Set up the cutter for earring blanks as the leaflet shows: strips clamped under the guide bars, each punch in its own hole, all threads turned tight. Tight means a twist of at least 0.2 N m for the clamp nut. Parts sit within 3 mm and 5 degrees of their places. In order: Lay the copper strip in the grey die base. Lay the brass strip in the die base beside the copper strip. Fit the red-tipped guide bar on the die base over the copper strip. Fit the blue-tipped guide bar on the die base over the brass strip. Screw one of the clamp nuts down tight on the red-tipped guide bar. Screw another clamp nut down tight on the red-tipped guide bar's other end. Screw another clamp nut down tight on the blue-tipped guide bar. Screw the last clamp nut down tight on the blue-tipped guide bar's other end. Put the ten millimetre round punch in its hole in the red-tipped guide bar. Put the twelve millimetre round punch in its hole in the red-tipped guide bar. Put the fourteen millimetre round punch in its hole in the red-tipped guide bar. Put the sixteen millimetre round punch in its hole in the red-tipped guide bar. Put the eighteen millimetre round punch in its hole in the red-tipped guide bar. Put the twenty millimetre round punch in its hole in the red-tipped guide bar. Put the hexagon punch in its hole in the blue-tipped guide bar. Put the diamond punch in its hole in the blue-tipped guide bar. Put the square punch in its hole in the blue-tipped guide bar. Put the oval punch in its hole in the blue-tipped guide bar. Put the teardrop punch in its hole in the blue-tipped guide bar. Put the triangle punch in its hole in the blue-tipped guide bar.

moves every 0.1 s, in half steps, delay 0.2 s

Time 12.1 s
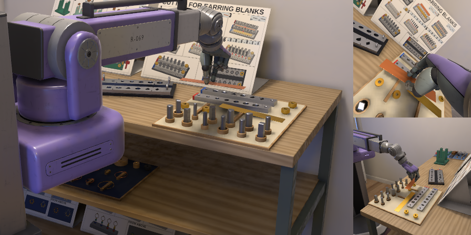C522 R520631663495600502534500594013t516534620i523560622m506566622r492528564l483531557e505579611

R401496582503486501500
R403496582503488501500
R404498581503488501500
R403496582501486502500
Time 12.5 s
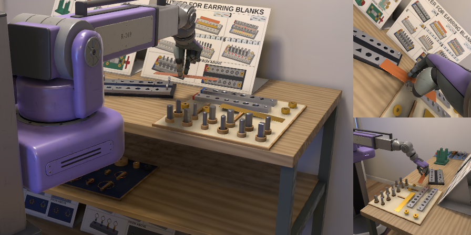C522 R499631680495600501526500597013t516534620i523560622m506566622r492528564l483531557e491579626

R403496582501486502500
R403496582503488501500
R406498578503488501500
R412498574503488501500
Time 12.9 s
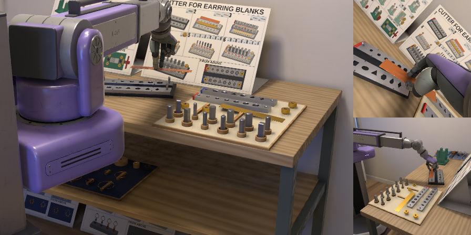C522 R480631697494600500517501599013t516534620i523559622m506566622r492528564l483531557e477579642

R429496561501490502500
R445496546501492502500
R466496528
R483498511
